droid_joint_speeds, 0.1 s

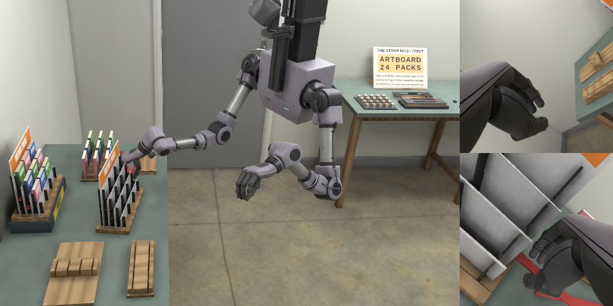R joints 32 -5 68 -26 -66 35, 659 -281 64, 4 -3 -100, 87 -49 5, 25, tips 15 27 124, 22 67 126, 5 66 126, -13 67 122, -32 67 109. L joints 9 25 131 11 -69 0, 539 355 294, 55 22 -80, -83 24 -50, 14, tips 15 -32 124, 22 -62 125, 5 -61 125, -12 -62 122, -31 -63 110. Torso joints 463. Base. Camera 1383 1313 1189, -54 -68 -50, -80 60 6

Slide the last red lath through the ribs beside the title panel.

[0.01, 0.01, 0.19, -0.01, -0.20, -0.01, 0.74, 0.000, 0.000, 0.000, 0.000, 0.000, 0.000, 0.000, 0.000, 0.000, 0.000, 0.000, 0.000, 0.000, 0.000, 0.000, 0.00, 0.00, 0.00, 0.00, 0.00, 0.00, 0.85, 0.000, 0.000, 0.000, 0.000, 0.000, 0.000, 0.000, 0.000, 0.000, 0.000, 0.000, 0.000, 0.000, 0.000, 0.000, 0.000, 0.000, 0.000, 0.00]
